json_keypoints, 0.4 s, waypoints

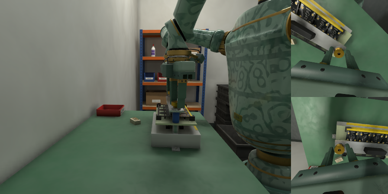R 389 -110 140, -1 0 -100, -25 97 0, 38. L 403 113 139, 0 0 -100, -29 96 0, 39. Base. Camera 499 654 249, 0 -99 -17, -100 0 0
{"right": {"points": [390.1, -109.8, 259.8, 396.6, -138.4, 139.9, 382.4, -82.5, 139.7]}, "left": {"points": [402.9, 112.7, 259.0, 394.5, 141.3, 139.1, 411.7, 85.2, 138.8]}, "base": [0.0, 0.0, 0.000]}

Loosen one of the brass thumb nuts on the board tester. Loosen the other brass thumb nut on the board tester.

{"right": {"points": [390.0, -110.0, 260.1, 372.4, -133.3, 140.2, 407.3, -87.4, 140.0]}, "left": {"points": [403.6, 113.1, 258.5, 420.7, 137.5, 138.6, 387.4, 89.3, 138.4]}, "base": [-0.1, -0.2, 0.000]}
